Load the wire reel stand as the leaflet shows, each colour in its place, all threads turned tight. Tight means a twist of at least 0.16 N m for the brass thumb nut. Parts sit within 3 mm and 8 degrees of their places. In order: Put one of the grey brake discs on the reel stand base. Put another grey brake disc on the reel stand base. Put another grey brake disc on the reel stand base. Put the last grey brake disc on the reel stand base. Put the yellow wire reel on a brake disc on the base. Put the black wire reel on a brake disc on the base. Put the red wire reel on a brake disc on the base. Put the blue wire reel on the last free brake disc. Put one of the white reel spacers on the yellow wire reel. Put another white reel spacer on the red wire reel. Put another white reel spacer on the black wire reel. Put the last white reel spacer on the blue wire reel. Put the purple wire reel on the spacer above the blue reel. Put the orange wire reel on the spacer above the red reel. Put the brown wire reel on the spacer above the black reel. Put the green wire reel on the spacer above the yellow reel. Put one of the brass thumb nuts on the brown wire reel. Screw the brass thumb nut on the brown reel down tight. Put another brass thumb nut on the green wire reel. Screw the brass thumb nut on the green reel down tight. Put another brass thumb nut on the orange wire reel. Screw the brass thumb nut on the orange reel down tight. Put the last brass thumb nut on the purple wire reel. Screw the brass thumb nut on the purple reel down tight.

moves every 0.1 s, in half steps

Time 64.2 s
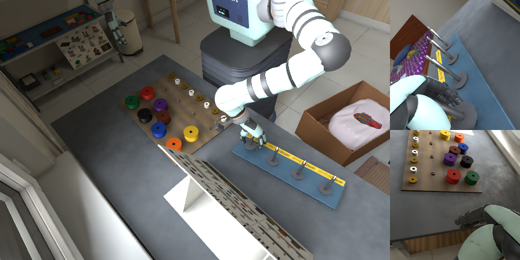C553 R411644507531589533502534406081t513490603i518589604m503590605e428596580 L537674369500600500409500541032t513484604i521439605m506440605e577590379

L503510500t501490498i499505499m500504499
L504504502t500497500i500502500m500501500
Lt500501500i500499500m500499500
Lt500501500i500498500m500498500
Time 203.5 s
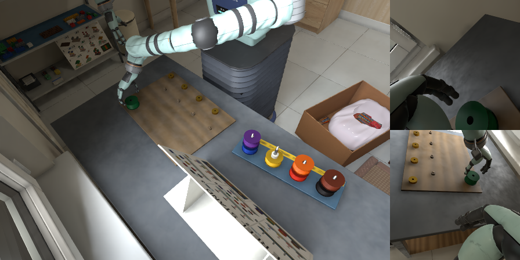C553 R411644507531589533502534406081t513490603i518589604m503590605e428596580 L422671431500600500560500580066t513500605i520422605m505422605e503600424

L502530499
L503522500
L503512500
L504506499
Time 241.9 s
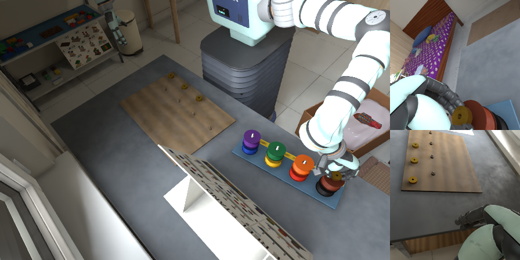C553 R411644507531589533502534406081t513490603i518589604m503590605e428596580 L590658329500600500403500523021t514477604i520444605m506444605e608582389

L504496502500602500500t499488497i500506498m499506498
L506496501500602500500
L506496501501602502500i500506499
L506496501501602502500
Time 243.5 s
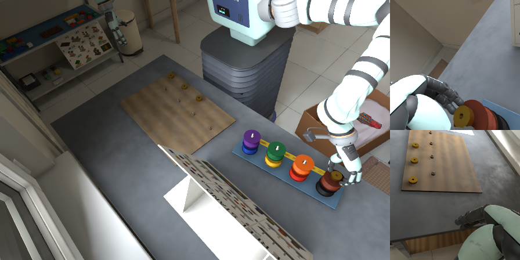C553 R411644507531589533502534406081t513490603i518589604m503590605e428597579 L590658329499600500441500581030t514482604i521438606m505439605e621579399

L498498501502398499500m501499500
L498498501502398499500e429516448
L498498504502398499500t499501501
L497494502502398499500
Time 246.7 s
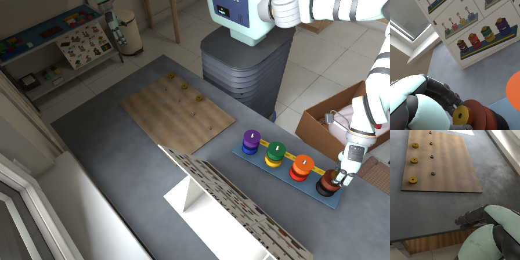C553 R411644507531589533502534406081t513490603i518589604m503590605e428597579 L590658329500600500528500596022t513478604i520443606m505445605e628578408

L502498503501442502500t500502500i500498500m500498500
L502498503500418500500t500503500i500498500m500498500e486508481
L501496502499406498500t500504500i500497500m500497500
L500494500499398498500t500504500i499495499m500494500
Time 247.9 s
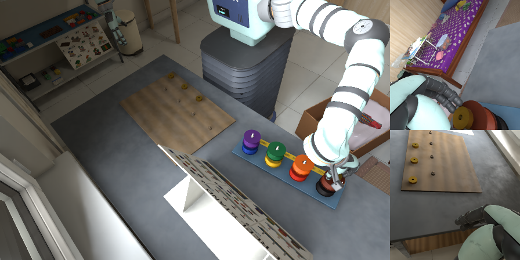C553 R411644507531589533502534406081t513490603i518589604m503590605e428596580 L590658329500600500407500464033t512483604i520438605m505437605e599586384

L498498501500398500500
L498498501500412500500t500497500i500503500m500504500
L500496503500452500500t500496500i500504500m500505500
L501496502500486500500t500496500i500504500m500505500
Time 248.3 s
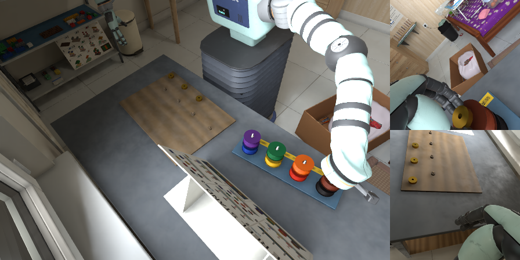C553 R411644506531589533502534406081t513490603i518589604m503590605e428596580 L589658329499600500437500423027t513481604i520440605m505441605e589593380

Lt500496500i500504500m500505500
Lt500497500i500504500m500504500
Lt500501500i500504500
Lt500496499i500501500m500501499
L501498504500512500500t501491498i499503499m500503498
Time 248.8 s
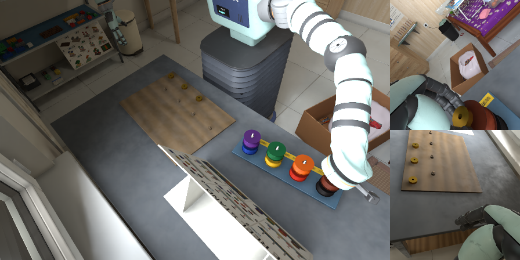C553 R411644507531589533502534406081t513490603i518589604m503590605e428596580 L589658329500600500437500423023t513480604i520443605m505444605e588594380

L502498503500552500500t501486497i499504499m500505498
L502496503500588500500
L504496505498600501500t501487497i500506499m500506499
L505496504498602501500i500507498m500506498
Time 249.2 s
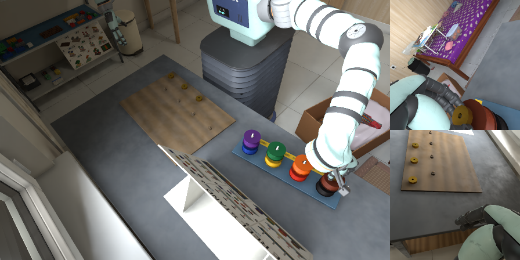C553 R411644507531589533502534406081t513490603i518589604m503590605e428596580 L589658329500600500405500469020t513477604i520443605m505446605e598587384

L504496502500602500500
L504498502500602500500t499487496
L503496500500602500500
L504496499500602500500
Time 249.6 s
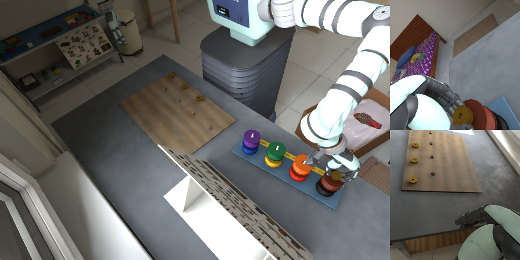C553 R411644507531589533502534406081t513490603i518589604m503590605e428596580 L590658329500600500411500545020t513478604i520444605m505446605e612582392

L504496499501602502500
L504496499500602503500
L504496499500602503500e549492549
L503496500500600500500
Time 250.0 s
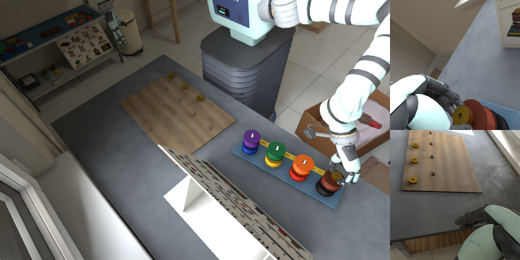C553 R411644507531589533502534406081t513490603i518589604m503590605e428597580 L590658329500600501469499595020t513477604i520444605m505446605e625579403

L503498500500594500500
L503498500500586503500t501489498i499505499m500504499
L503496500498556504500t500496499i499503499m500502499
Lt500501500i500501500m500501500
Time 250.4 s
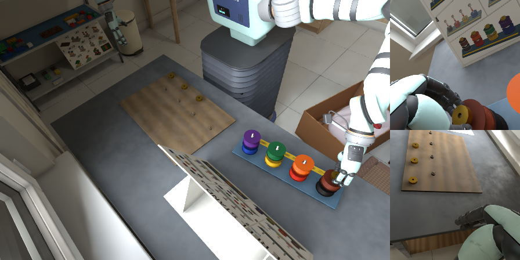C553 R411644507531589533502534406081t513490603i518589604m503590605e428597579 L590658329500600500529500596020t513477604i520443605m505445605e628578408

L501496502500476500500t500502500i500499500m500499500
L502498503502438499500t500502500i500499500m500498500
L502498503500418500500t500502500i500498500m500498500
L501496502499404498500t500504500i500496500m500497500
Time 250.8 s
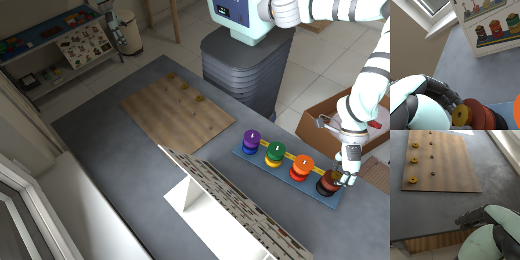C553 R411644507531589533502534406081t513490603i518589604m503590605e428597579 L590658329499600501492499600025t512480604i520441605m505442605e627578406

L501496502499398498500m500497500
L500496500499396498500i500498500m500496500
L500496500499396498500
L500498503499396498500
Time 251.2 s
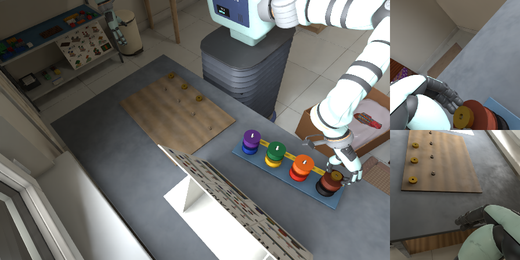C553 R411644507531589533502534406081t513490603i518589604m503590605e428597579 L590658329499600500424499565032t512483604i520438605m505439605e617581396

L498498504500396497500e426516448
L497496502502396499500
L497492500499396498500t501501500m501500500
L500498503500396497500
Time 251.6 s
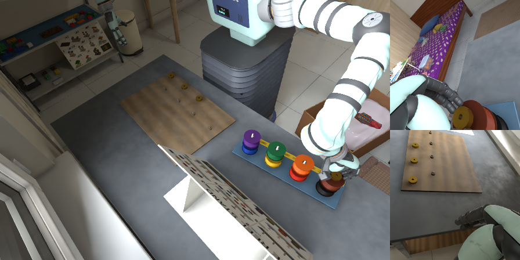C553 R411644507531589533502534406081t513490603i518589604m503590605e428596580 L590658329499600500400499491032t512483604i520438605m505438605e602584386

L500498503502398499500
L498496501500398500500
L498496501500414500500t500496500i500504500m500504500
L500498500500456500500i500505500m500505500
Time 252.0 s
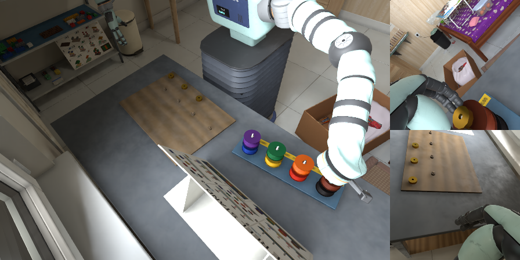C553 R411644506531589533502534406081t513490603i518589604m503590605e428596580 L589658329499600500433500426031t513483604i520439605m506439605e589592380

L501498502499488498500i500505500m500505500
Lt500497500i500505500m500505500
Lt500497501i499500500
Lm499500500
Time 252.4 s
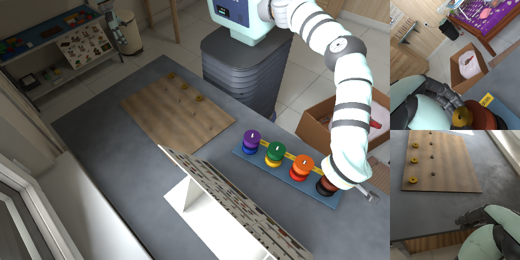C553 R411644507531589533502534406081t513490603i518589604m503590605e428596580 L589658329500600500437500422023t513479604i521443606m506444606e588594380

Lt500498499i499503499m500502499
Lt500493498i499507499m500505498
L502496503500504500500
L502496503500536500500t500492498i500507498m500506498
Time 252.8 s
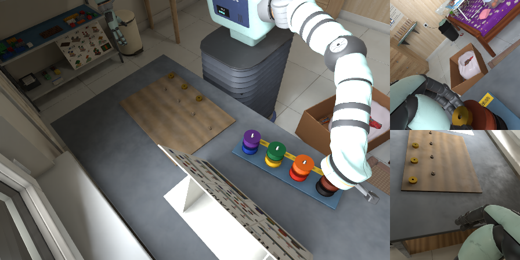C553 R411644507531589533502534406081t513490603i518589604m503590605e428596580 L589658329500600500436500423022t513478604i520443606m506444605e588593380

L502496503500576500500
L502496503500596500500t500490497
L502496503500602500500t500489497m499506498
L502496503500602500500t500488497i499506499
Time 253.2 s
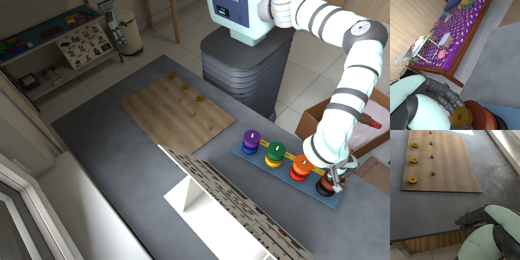C553 R411644507531589533502534406081t513490603i518589604m503590605e428596580 L590658329500600500402500481021t513478604i521445605m505445605e600585385

L502496503500602500500
L504496502501602502500
L504496502501600502500
L504496502498600501500
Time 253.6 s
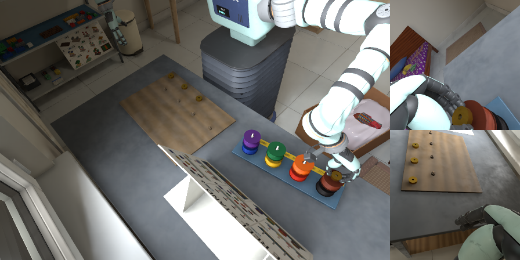C553 R411644507531589533502534406081t513490603i518589604m503590605e428596580 L590658329500600500417500556020t514478604i521445605m505445605e615581394

L504496502498600501500
L504496502501602502500
L504498502501602502500
L504498502501594502500e529498533
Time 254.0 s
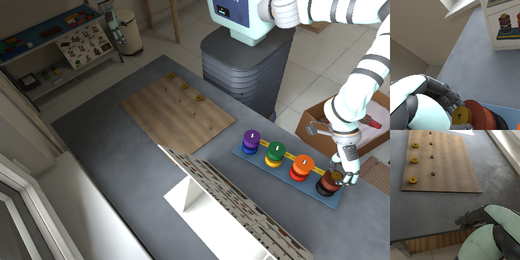C553 R411644507531589533502534406081t513490603i518589604m503590605e428597580 L590658329500600500482500598020t514477604i521444605m505445605e625578404

L504498502501586502500
L504496499498568501500t499494499i499504499m500504499
L504496499498536501500t500499500i500501500m500501500
L506496501500496500500t500501500i500499500m500499500
